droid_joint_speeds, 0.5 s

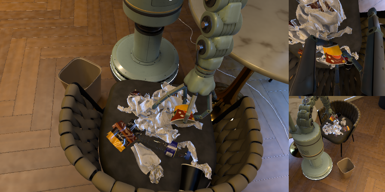R joints 0 26 4 17 -10 8 6, 596 -67 579, 16 -7 -99, 98 -8 16, 53, tips 0 -33 191, 127 -41 175, 16 21 190, -22 31 191, -118 -38 181. Torso joints 45. Camera 889 -390 1248, -50 24 -83, 31 95 9

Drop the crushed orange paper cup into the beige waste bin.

[0.50, -0.11, -0.15, 0.23, -0.34, -0.19, 0.69, 0.79, 0.000, 0.000, 0.000, -0.021, 0.007, 0.016, 0.000, 0.000, 0.000, 0.000, 0.000, 0.000, 0.004, 0.002, 0.002, 0.000]
